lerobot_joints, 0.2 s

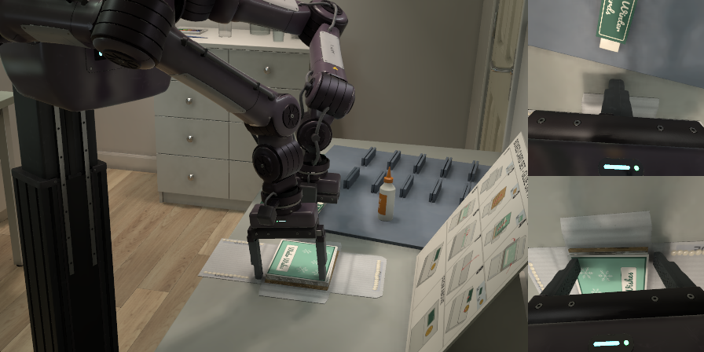R joints 92 -9 -125 78 -52 2 61, 447 91 20, 11 6 -99, -87 -48 -13, 103. L joints 58 63 -86 113 -72 -23 75, 361 258 12, 0 0 -100, 88 48 0, 0. Torso joints 781. Base. Camera 1105 -743 600, -61 71 -36, 75 66 2
{"right_j1.pos": 91.7, "right_j2.pos": -9.0, "right_j3.pos": -125.2, "right_j4.pos": 78.0, "right_j5.pos": -51.7, "right_j6.pos": 2.1, "right_j7.pos": 60.9, "right_grip.pos": 93, "left_j1.pos": 58.0, "left_j2.pos": 62.7, "left_j3.pos": -86.3, "left_j4.pos": 112.9, "left_j5.pos": -71.7, "left_j6.pos": -23.0, "left_j7.pos": 74.7, "left_grip.pos": 0, "t1.pos": 781.0, "forward.pos": 0.0, "left.pos": 0.0, "turn_left.pos": 0.0}

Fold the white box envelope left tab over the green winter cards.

{"right_j1.pos": 90.8, "right_j2.pos": -9.2, "right_j3.pos": -125.9, "right_j4.pos": 77.3, "right_j5.pos": -51.1, "right_j6.pos": 1.7, "right_j7.pos": 60.6, "right_grip.pos": 94, "left_j1.pos": 58.1, "left_j2.pos": 62.5, "left_j3.pos": -86.3, "left_j4.pos": 112.6, "left_j5.pos": -71.8, "left_j6.pos": -22.8, "left_j7.pos": 74.7, "left_grip.pos": 0, "t1.pos": 779.8, "forward.pos": 0.0, "left.pos": 0.1, "turn_left.pos": 0.0}
